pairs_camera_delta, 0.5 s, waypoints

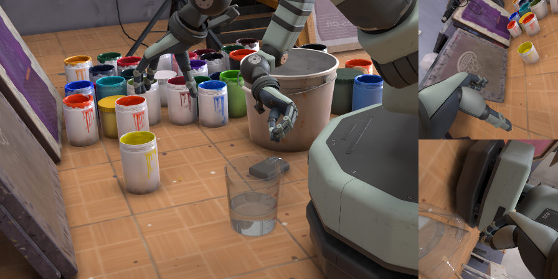R 145 -7 1270, -31 82 -48, 89 7 -45, 0, tips 12 34 105, 18 42 105, 3 41 105, -10 43 102. L -72 -90 1045, 4 91 41, 90 15 -42, 81, tips 13 10 103, 18 -89 104, 3 -89 105, -11 -90 102. Camera 710, -4 -91 -41

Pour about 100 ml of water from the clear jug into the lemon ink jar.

R: position x=+10 y=+11 z=-7 rotation rx=-5.1 ry=-20.1 rz=+5.9 thumb thumb_x=+0 thumb_y=+4 thumb_z=-1 index index_x=+0 index_y=-2 index_z=+0 middle middle_x=+0 middle_y=+0 middle_z=+0 ring ring_x=+0 ring_y=+0 ring_z=+0 | L: position x=+0 y=+0 z=+0 rotation rx=+0.0 ry=+0.0 rz=+0.1
